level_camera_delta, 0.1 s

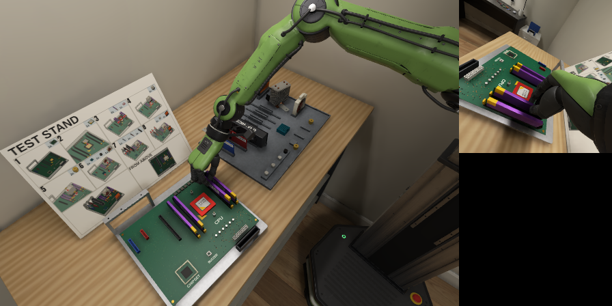R -67 656 430, 3 100 -9, -76 -4 -65, 2, tips 14 38 124, 24 54 126, 7 56 125, -10 43 56. Base. Camera 730, 0 78 63, 100 0 0

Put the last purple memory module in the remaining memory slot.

R501506499500500499499t500518493i498491496m499491495r500500500 B500500500
